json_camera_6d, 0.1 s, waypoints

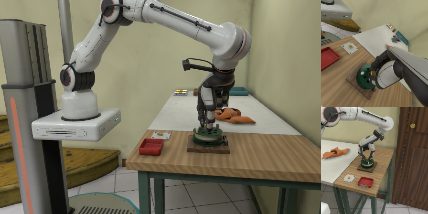R 162 54 769, 3 97 23, -3 -22 97, 14, tips 21 45 176, 34 80 177, 8 80 178, -15 61 79, -31 60 72. Base. Camera 310, -2 -97 -22
{"arm": {"position": [0.162, 0.054, 0.769], "rotation": [-0.999, 0.035, -0.027, -0.034, -0.224, 0.974], "gripper": 0.014, "thumb": [0.021, 0.045, 0.176], "index": [0.034, 0.080, 0.177], "middle": [0.008, 0.080, 0.178], "ring": [-0.015, 0.061, 0.079], "little": [-0.031, 0.060, 0.072]}, "base": [0.000, 0.000, 0.000]}

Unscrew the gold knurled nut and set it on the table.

{"arm": {"position": [0.162, 0.051, 0.767], "rotation": [-1.000, 0.023, 0.008, 0.003, -0.226, 0.974], "gripper": 0.001, "thumb": [0.021, 0.044, 0.176], "index": [0.034, 0.081, 0.177], "middle": [0.008, 0.081, 0.178], "ring": [-0.014, 0.061, 0.079], "little": [-0.030, 0.059, 0.073]}, "base": [0.000, 0.000, 0.000]}
